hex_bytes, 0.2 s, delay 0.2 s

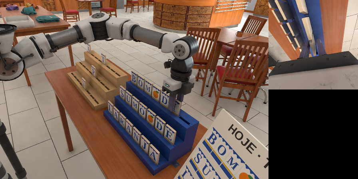R 162 407 550, 0 100 -1, 82 0 57, 26. Base. Camera 592, 1 52 85, 100 -2 0

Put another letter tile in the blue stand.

81E7FE6C2800800800C2E800800800
